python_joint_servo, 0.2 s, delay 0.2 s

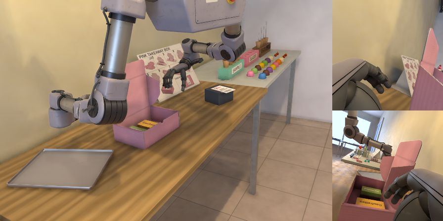R joints 13 27 77 91 -103 -73, 388 -274 933, -30 45 -84, 18 89 41, 68, tips 15 5 125, 24 88 125, 5 88 125, -14 88 122, -36 87 110. L joints -2 16 89 98 -64 -36, 425 130 942, -11 -87 -48, -86 32 -39, 67, tips 15 -6 124, 24 -88 125, 5 -88 126, -11 -40 66, -27 -38 59. Torso joints 597. Base. Camera -645 733 1387, 69 -62 -37, -69 -73 -6
right.servo_j([0.223, 0.479, 1.340, 1.588, -1.804, -1.271])
right.gripper.move(0.068)
right.move_thumb(0.015, 0.005, 0.125)
right.move_index(0.024, 0.088, 0.125)
right.move_middle(0.005, 0.088, 0.125)
right.move_ring(-0.014, 0.088, 0.122)
right.move_little(-0.036, 0.087, 0.110)
left.servo_j([-0.034, 0.287, 1.560, 1.712, -1.119, -0.636])
left.gripper.move(0.067)
left.move_thumb(0.015, -0.006, 0.124)
left.move_index(0.024, -0.088, 0.125)
left.move_middle(0.005, -0.088, 0.126)
left.move_ring(-0.011, -0.040, 0.066)
left.move_little(-0.027, -0.038, 0.059)
torso.move(0.597)
base.move(0.000, 0.000, 0.000)

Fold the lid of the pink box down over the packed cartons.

right.servo_j([0.335, 0.447, 1.104, 1.667, -1.779, -1.113])
right.move_little(-0.036, 0.089, 0.110)
left.servo_j([-0.033, 0.286, 1.559, 1.712, -1.119, -0.637])
left.gripper.move(0.068)
left.move_thumb(0.016, -0.006, 0.124)
left.move_ring(-0.012, -0.040, 0.065)
